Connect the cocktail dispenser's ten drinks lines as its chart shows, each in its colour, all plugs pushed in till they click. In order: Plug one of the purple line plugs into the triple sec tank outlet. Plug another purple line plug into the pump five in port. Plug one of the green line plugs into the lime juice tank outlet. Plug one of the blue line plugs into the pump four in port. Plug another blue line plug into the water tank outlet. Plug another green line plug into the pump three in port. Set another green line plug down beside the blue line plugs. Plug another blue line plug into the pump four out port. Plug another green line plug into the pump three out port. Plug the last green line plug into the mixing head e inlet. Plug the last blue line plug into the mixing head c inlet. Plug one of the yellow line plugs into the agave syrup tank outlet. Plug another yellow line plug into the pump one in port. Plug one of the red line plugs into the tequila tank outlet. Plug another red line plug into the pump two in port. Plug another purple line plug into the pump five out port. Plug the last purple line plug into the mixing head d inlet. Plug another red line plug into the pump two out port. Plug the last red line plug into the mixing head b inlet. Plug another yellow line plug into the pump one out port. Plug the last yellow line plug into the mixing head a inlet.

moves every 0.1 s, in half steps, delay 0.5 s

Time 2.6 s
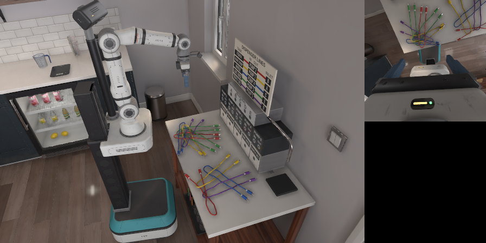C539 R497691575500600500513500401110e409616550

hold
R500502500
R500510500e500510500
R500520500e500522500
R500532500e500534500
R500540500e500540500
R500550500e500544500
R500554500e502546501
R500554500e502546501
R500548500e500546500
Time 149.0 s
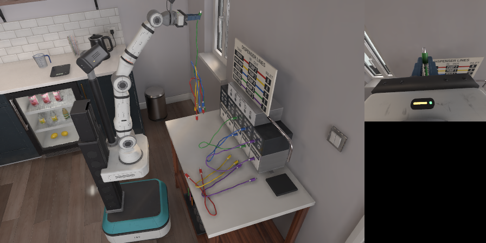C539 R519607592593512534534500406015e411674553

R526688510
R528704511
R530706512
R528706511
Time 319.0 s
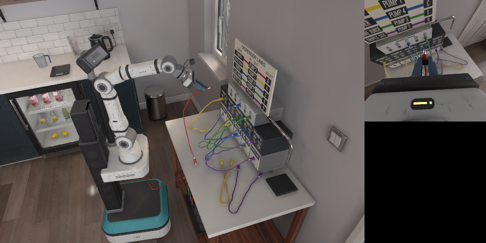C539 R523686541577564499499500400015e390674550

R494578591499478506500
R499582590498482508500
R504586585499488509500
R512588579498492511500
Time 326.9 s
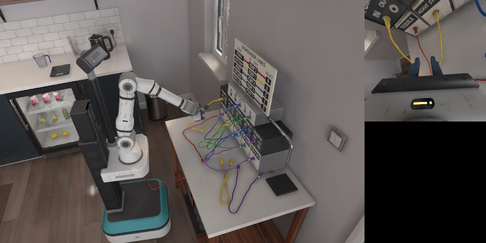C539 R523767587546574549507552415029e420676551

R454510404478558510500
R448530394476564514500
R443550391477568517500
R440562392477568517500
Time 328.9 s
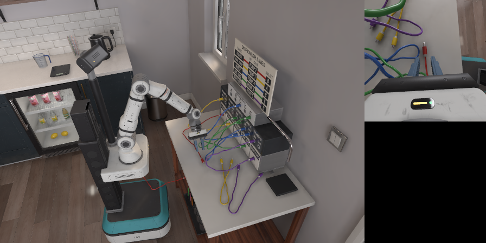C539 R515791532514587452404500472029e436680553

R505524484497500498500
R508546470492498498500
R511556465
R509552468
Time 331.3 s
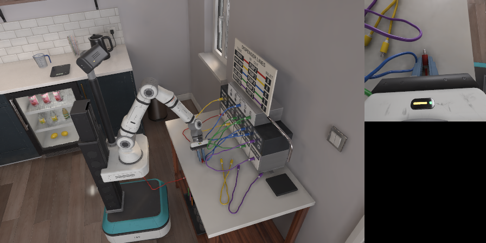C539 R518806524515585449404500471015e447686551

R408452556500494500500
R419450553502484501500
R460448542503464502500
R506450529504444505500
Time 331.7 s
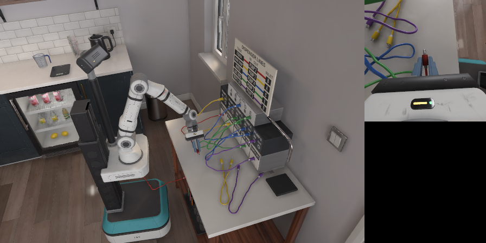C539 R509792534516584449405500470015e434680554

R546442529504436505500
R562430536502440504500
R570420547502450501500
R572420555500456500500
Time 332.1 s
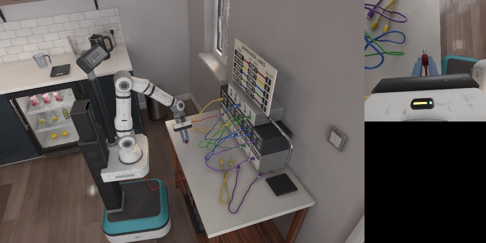C539 R492782545520585451407501463015e413674553

R574428563500456500500
R578438568500454500500
R584452574501450498500
R589466579501448498500
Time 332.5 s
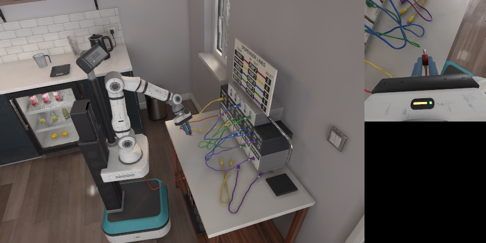C539 R501769551535586464429500429015e402673550

R592482581501446498500
R594496582500446500500
R591512582501446498500
R588524580501446498500
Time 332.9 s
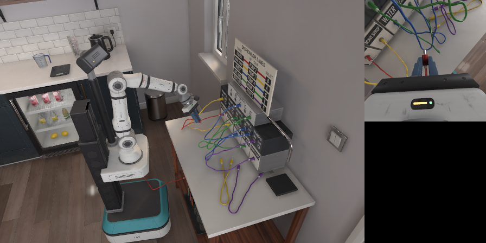C539 R516755564544587477454499411015e405673551

R585536577501448498500
R583540568501454498500
R574538552501470498500
R559530534500484500500
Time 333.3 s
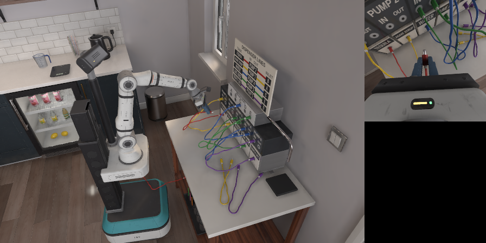C539 R535752580550587494490499401015e418675555

R537518516
hold
R502500501
hold
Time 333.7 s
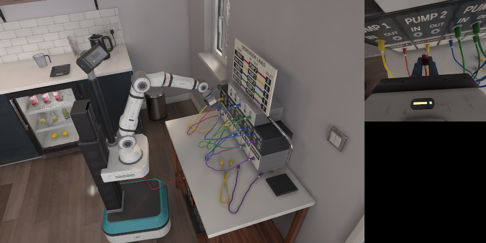C539 R552759595550586511523500403015e435681561

hold
hold
hold
R505496503
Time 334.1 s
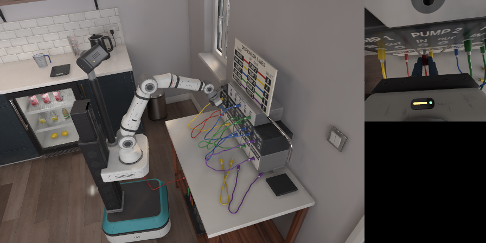C539 R558762598549586513527500404015e444685564

R512494507
R515496506
R513502505
R514504504
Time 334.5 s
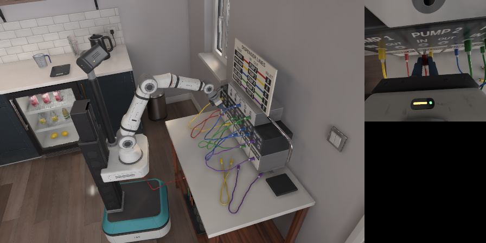C539 R558762598549586513527500404015e444685564

R514506504
R518502506
R524500507
R527500509
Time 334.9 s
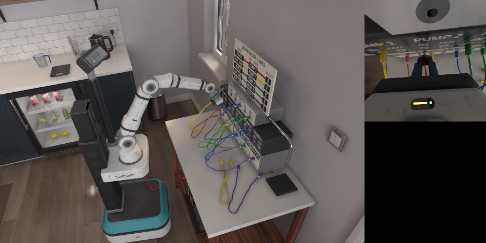C539 R560761599549586513527500404015e446686564

R529500510
R527500509
hold
R508500502
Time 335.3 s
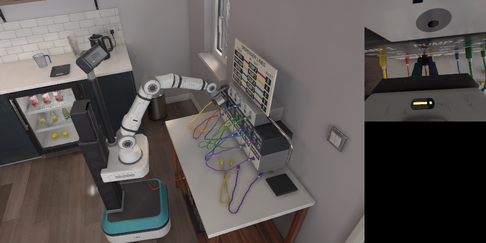C539 R563762600549586513527500404015e448687565

R500500500
R497500501
hold
R498500499501500498500
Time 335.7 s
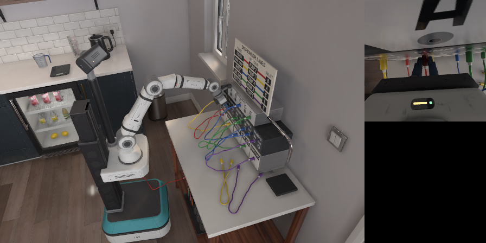C539 R565762600547588512527499404015e451690566

hold
hold
R498500499500500500513
hold
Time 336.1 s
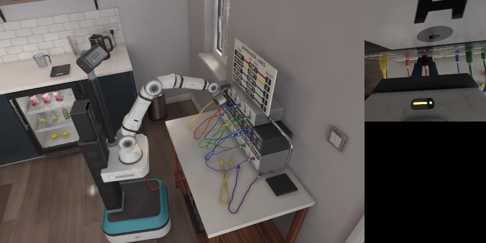C539 R565762600549586513527499404015e450689566

hold
hold
R492482498
R478454494
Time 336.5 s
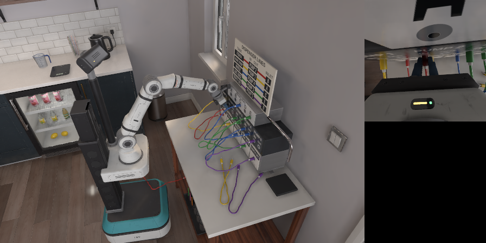C539 R565762600549586514527500404015e450688565

R468426475499496502500
R468414447498490503500
R475414419498484508500
R480420403497482510500
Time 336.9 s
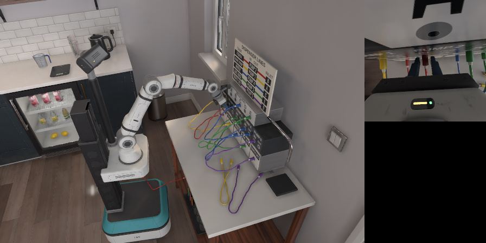C539 R564762600549586514527500404028e449688565

R484424396497478510500
R486428393497478510500
R484440387495476509500
R484458380494476510500
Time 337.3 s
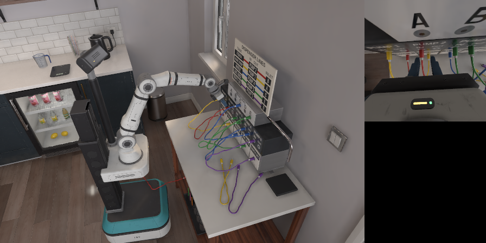C539 R559748593547587515531499405028e443684562

R482474374494474510500
R483486370494474510500
R483494370492474509500
R484498368491474511500
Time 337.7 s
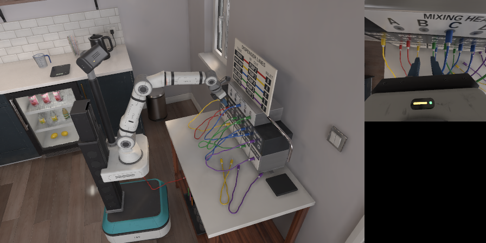C539 R555732572539590520545500411028e439682554

R483510370490474510500
R482530374491474508500
R483554384492476507500
R486574395492480507500
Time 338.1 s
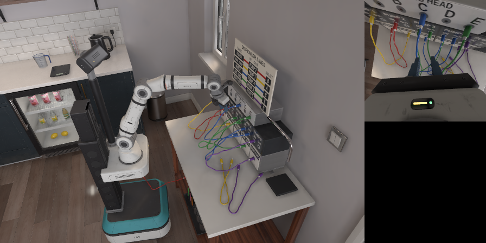C539 R551727547529593522560500420028e442683546

R487588402492480507500
R486590404493480505500
R487592402493480505500
R487592402493482505500
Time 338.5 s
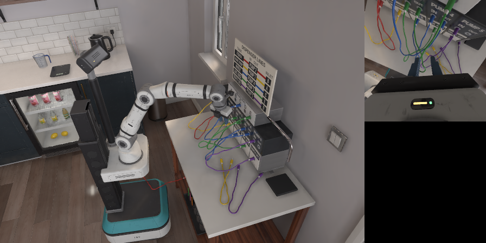C539 R547731522520596521574500433028e447686537

R489592403491482504500
R487590402491480504500
R487588402491480504500
R487590402491480504500
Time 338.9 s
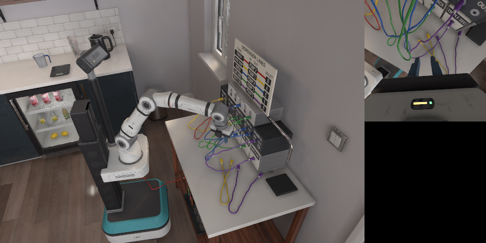C539 R544748502513597519583500444028e451690528

R488588405491482504500
R488586408492482502500
R491574419492484502500
R491560435495486501500
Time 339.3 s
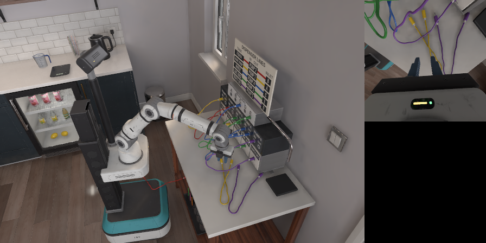C539 R542766482507599515590500456028e456697519

R494538458496492500500
R497520477497496501500
hold
hold
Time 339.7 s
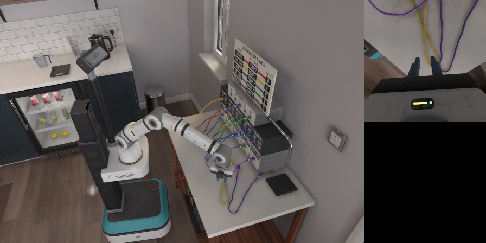C539 R539784463504599511595500468028e461706509

hold
hold
R500500500
hold
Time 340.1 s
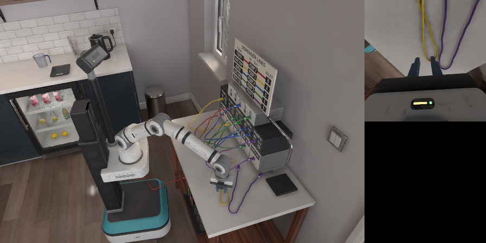C539 R538791456502600508596500473028e463711504

hold
R498526503498498499500
R499552506498494499500
R499566509
R500560507500496500500
R500548504
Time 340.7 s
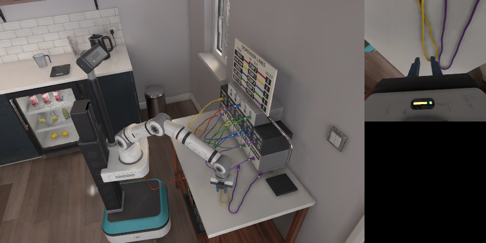C539 R538791456502600508596500473028e464712504

R501536503
R499520502
R499506502
hold
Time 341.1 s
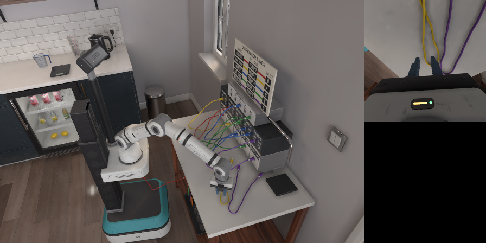C539 R538799457502600508597500475028e465713504

hold
hold
R500500500500500500472
hold
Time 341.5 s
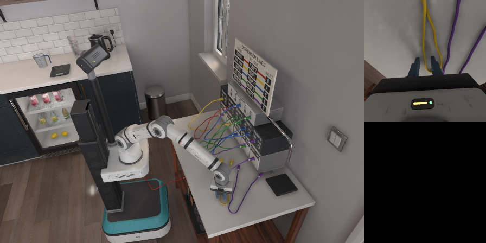C539 R538807457502600508597500476028e466715503

hold
hold
hold
hold
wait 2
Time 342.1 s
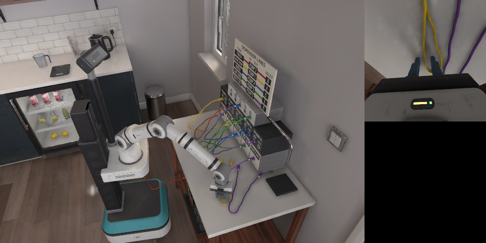C539 R538807457502600507597500476024e466715503

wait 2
R489498475500502500500
R478498450500504500500
R468500431500506500500
R467502428500506500500
R468500426500506500500
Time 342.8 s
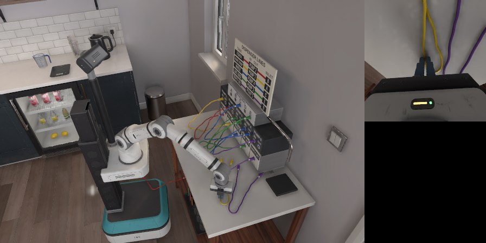C539 R538807457502600507597500476005e466715503

R468500426500506500500
R467500428500506500500
R470500432500506500500
R474500441500506500500
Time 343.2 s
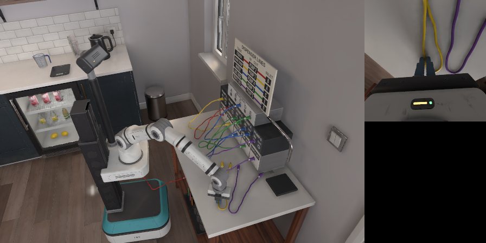C539 R534807448502600508596500473005e465716499

R481500457
R489500475
hold
hold
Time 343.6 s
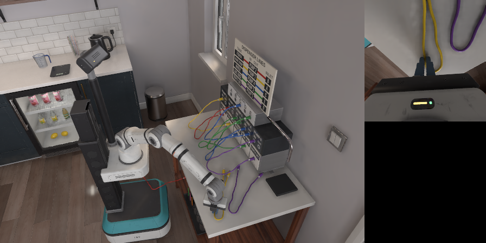C539 R527807433503600508595500469005e462721491

hold
hold
hold
hold
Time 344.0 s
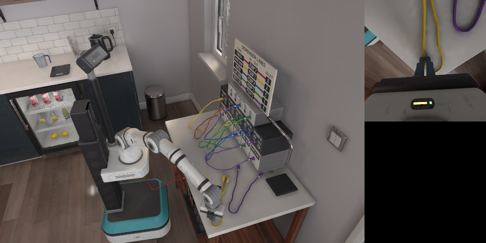C539 R524807426503600508595500467005e460725486

hold
hold
hold
hold
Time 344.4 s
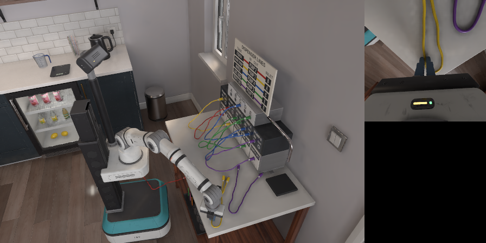C539 R524807426503600508595500467005e460725486

hold
hold
hold
hold
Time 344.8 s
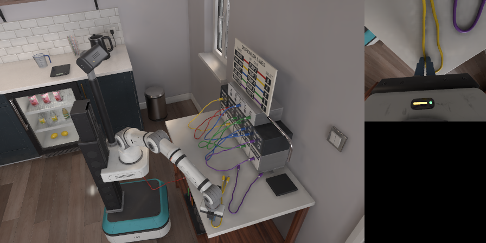C539 R524807426503600508595500467005e460725486

hold
hold
hold
hold
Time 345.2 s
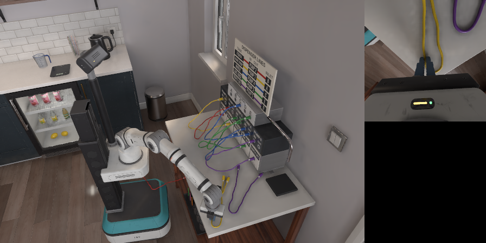C539 R524807426503600508595500467005e460725486

hold
R500500500500500500523
hold
hold
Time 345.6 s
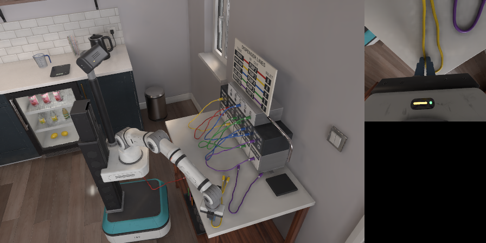C539 R524807426503600508595500467005e460725486

hold
hold
hold
R500490500
